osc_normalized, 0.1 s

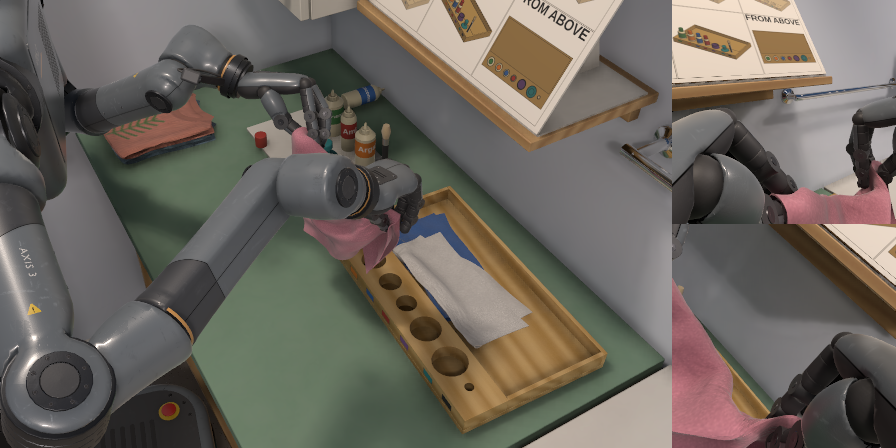R 532 -204 268, 20 14 -97, 82 51 24, 0, tips 15 38 124, 24 51 125, 6 50 125, -13 48 121. L 464 -60 309, 28 -66 -70, -91 5 -42, 0, tips 13 -44 122, 24 -49 124, 6 -53 126, -13 -48 121. Camera 261 -930 991, 19 70 -69, 96 -27 -1

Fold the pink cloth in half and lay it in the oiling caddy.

[0.000, 0.000, 0.000, 0.000, 0.000, 0.000, 1.00, 0.000, 0.000, 0.000, 0.000, 0.000, 0.000, 0.000, 0.000, 0.000, 0.000, 0.000, 0.000, -0.002, -0.004, 0.010, 0.018, -0.004, 0.008, 1.00, 0.000, 0.000, 0.000, 0.000, 0.000, 0.000, 0.000, 0.000, 0.000, 0.000, 0.000, 0.000]
